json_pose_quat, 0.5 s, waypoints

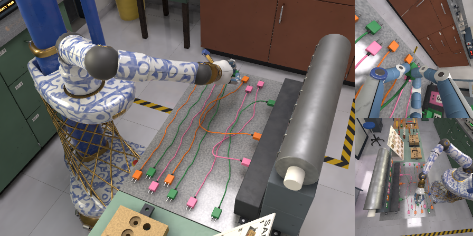R 410 452 897, -18 82 -55, 80 44 41, 9, tips 0 -17 147, 2 1 140, -12 14 146. Base. Camera 1103 -331 1754, -55 40 -73, 64 77 -6
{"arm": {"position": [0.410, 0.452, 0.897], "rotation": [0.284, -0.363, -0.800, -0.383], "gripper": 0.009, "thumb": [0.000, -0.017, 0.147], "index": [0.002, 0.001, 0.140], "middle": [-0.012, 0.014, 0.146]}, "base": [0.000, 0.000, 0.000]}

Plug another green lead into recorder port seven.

{"arm": {"position": [0.472, 0.411, 0.909], "rotation": [0.192, -0.564, -0.667, -0.448], "gripper": 0.000, "thumb": [0.000, 0.001, 0.137], "index": [-0.006, -0.004, 0.134], "middle": [0.007, -0.004, 0.132]}}
